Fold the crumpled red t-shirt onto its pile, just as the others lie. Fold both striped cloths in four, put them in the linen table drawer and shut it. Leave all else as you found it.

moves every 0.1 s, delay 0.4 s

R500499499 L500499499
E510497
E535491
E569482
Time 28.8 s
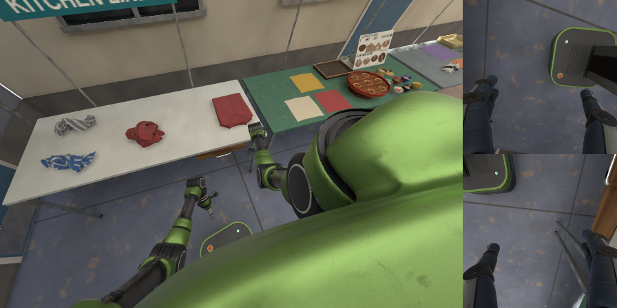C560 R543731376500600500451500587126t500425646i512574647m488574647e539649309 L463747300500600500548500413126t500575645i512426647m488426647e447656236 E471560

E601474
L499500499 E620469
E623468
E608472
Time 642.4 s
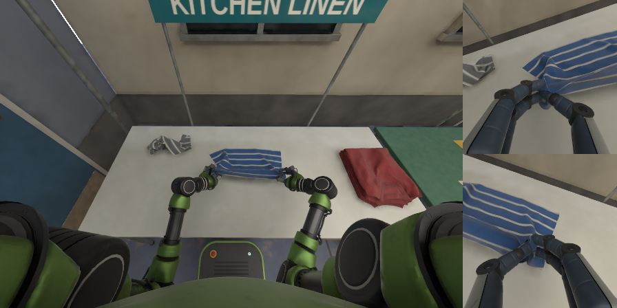C555 R569683348490560580591474531000t500483642i512495644m488496644e549659234 L476679348511560580591526468000t500507643i512498645m488499646e441658225 E500555

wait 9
R500502498499500499500 L500503497498499501500
R500505496497501499500 L499507496497499501500
R500511494494501498500 L499514493494499501500
R500515491491501498500 L498520491491499502500
R499519490489502498500 L498524489488498502500
R499519489488502498500 L498525489488498502500
R500517491489502498500 L498521491490498502500
R500513493492501498500 L498516493492499502500
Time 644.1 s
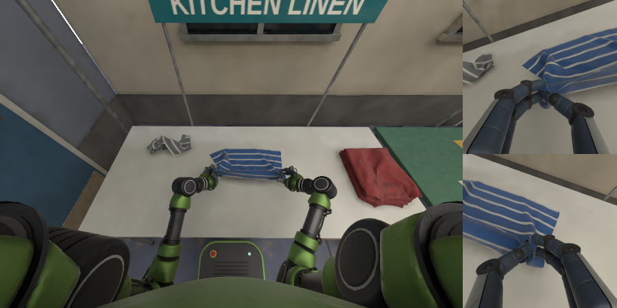C555 R569685347491562578591474531000t500483642i512495644m488496644e549659234 L476681347510562578591526468000t500507643i512498645m488499646e441658225 E500555

R500507495 L499509495
hold
R500501498499500500500
hold
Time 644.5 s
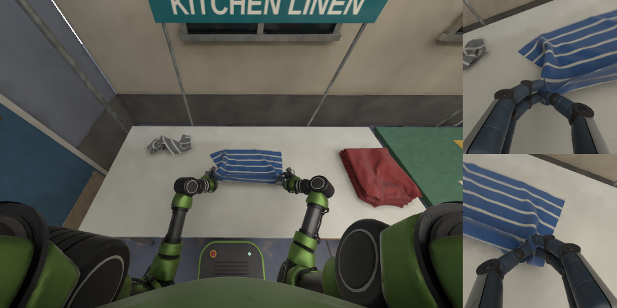C555 R569691344494571570591476532000t500483642i512495644m488496644e550659234 L475689344507571570591524467000t500507643i512498645m488499646e441658226 E500555

hold
R500499499
hold
hold
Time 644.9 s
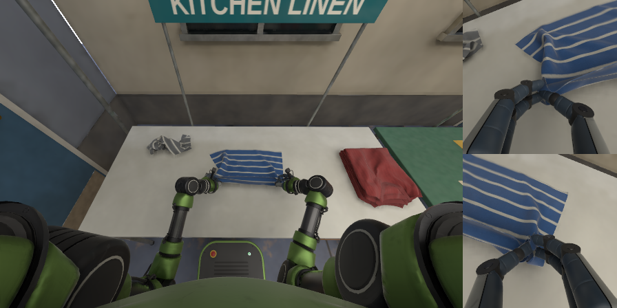C555 R569693343495574567591477533000t500483642i512495644m488496644e550659235 L475692343506574567591523466000t500507643i512498645m488499646e441658227 E500555

B492500500
B478500500
B463500499
B452501498
B444501498
B443500499
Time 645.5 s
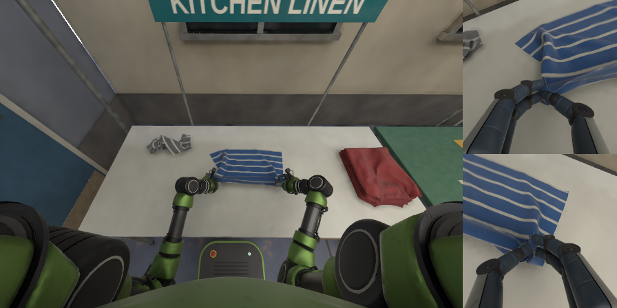C556 R569694342494574567591477533000t500483642i512495644m488496644e550659234 L475692342506574567591523466000t500507643i512498645m488499646e441658226 E500555

B449500499
B460500499
B474500499
hold
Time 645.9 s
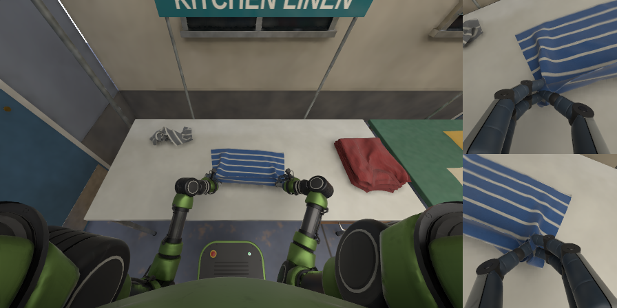C555 R569693342494574567591477533000t500483642i512495644m488496644e550659238 L475692342506574567591523466000t500507643i512498645m488499646e441658230 E500555

hold
B500500500
hold
hold
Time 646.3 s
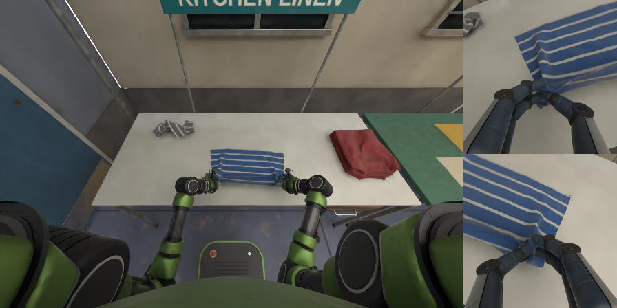C555 R569693344494573568591477533000t500483642i512495644m488496644e550659237 L475691344506574567591524466000t500507643i512498645m488499646e441658230 E500555

hold
hold
hold
hold
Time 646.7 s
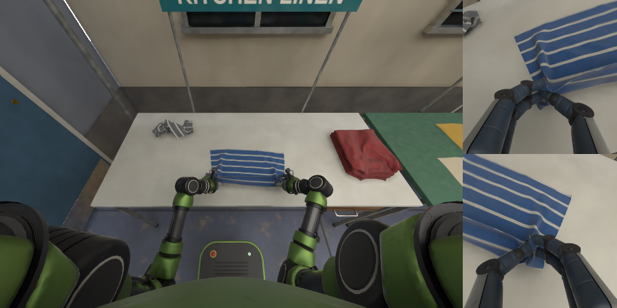C556 R569694342494574567591477533000t500483642i512495644m488496644e550659234 L475692342506574567591523466000t500507643i512498645m488499646e441658226 E500555

hold
hold
hold
hold
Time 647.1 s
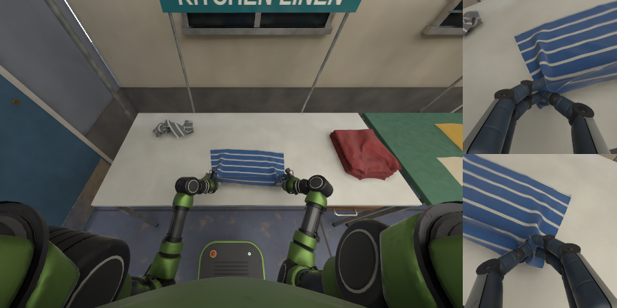C555 R569693343494574567591477533000t500483642i512495644m488496644e550659235 L475692343506574567591523466000t500507643i512498645m488499646e441658227 E500555

hold
hold
R500497502 L500497502
R500494506 L500493505
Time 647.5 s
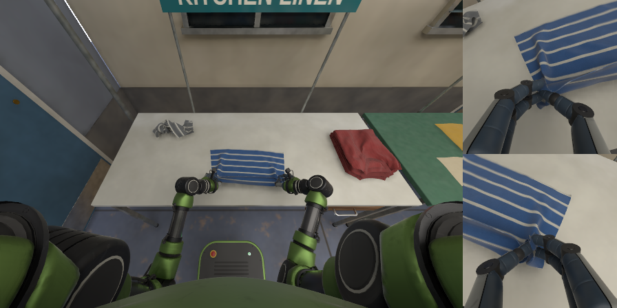C555 R569693343494574567591477533000t500483642i512495644m488496644e550659235 L475692343506574567591523466000t500507643i512498645m488499646e441658227 E500555

R500489512 L500488512
R501484518499500500500 L501483518499500500500
R501481525498500500500 L501479526498499500500
R502479531497499500500 L501478531497499500500
R501483534495499500500 L501480536495499500500
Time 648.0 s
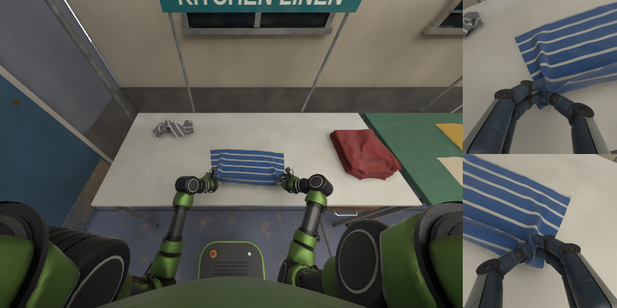C555 R569692344494574567591477533000t500483642i512495644m488496644e550659235 L475691344506574567591523466000t500507643i512498645m488499646e441658228 E500555

R502487536494500499500 L501485539494499500500
R501493537492500499500 L501491541492499500500
R501497537491500499500 L501496543491500500500
R501501537489500499500 L500500544489500501500
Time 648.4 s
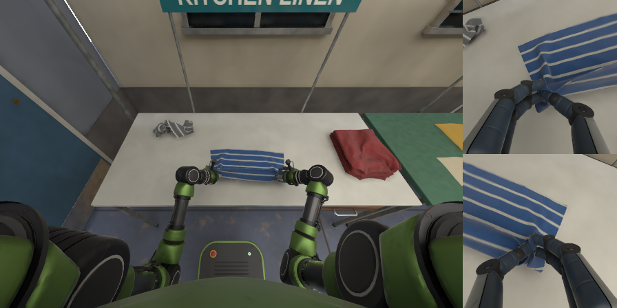C555 R569687352494575565591478534000t500483642i512495644m488496644e554660243 L476685352505575565591523466000t500507643i512498645m488499646e443659237 E500555

R501503537489500499500 L500503543489500501500
R501505535489500499500 L500506541489499501500
R501508532489500499500 L500510537489499500500
R500512528490501499500 L500513533490499500500
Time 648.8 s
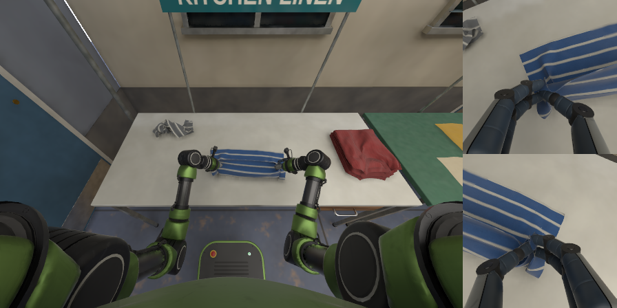C556 R570685364495581559591480536000t500483642i512495644m488496644e559658257 L476683365505581559592520465000t500507643i512498645m488499646e445659254 E500555

R500515525490501499500 L500517529490500500500
R500517523490500499500 L500520526490500501500
R500518522490500499500 L500522524491500501500
R500519521491500500500 L500523524491500501500
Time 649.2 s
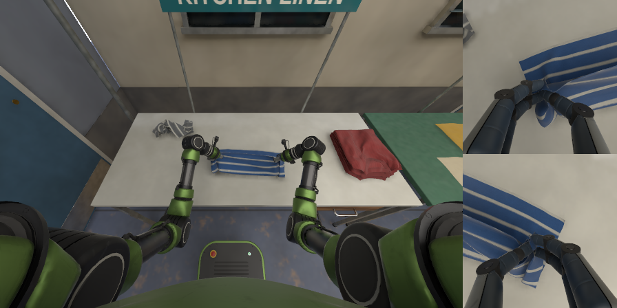C556 R570688374496588548591484538000t500483642i512495644m488496644e563655271 L476685377504588548592516463000t500507643i512498645m488499646e447655272 E500555

R501519521491500500500 L500522523491500500500
R501517519492500499500 L500520521491500500500
R500515517492500499500 L500518518492499500500
R500511512494500499500 L499514514494499500500
